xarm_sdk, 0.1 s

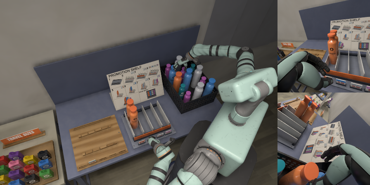R 450 -442 266, 0 -1 -100, 78 62 0, 55, tips 12 5 105, 20 73 105, 5 72 105. L 290 106 226, 8 -57 -82, -99 -16 1, 13, tips 13 -27 104, 20 -52 106, 6 -52 105. Base. Camera 48 576 1348, 38 -49 -79, -80 -60 -1
right.set_servo_cartesian([450.4, -442.0, 266.4, -179.8, 0.3, 128.7])
right.set_gripper_position(575)
right.move_thumb(12.3, 5.4, 104.6)
right.move_index(20.3, 72.5, 105.3)
right.move_middle(5.0, 72.5, 105.0)
left.set_servo_cartesian([289.9, 106.0, 225.8, 179.4, -35.3, -80.6])
left.set_gripper_position(132)
left.move_thumb(12.7, -27.0, 104.5)
left.move_index(19.9, -52.0, 105.6)
left.move_middle(5.6, -52.2, 105.1)
base.move(0.0, 0.0, 0.0)

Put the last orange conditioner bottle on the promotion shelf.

right.set_servo_cartesian([449.5, -441.8, 266.5, -179.7, 0.3, 110.7])
right.set_gripper_position(578)
right.move_thumb(12.4, 4.7, 104.5)
right.move_index(20.3, 73.3, 105.3)
left.set_servo_cartesian([289.9, 106.1, 225.6, 179.4, -35.3, -80.6])
left.set_gripper_position(131)
left.move_thumb(12.8, -26.8, 104.5)
left.move_index(19.9, -52.1, 105.5)
left.move_middle(5.6, -52.3, 105.1)
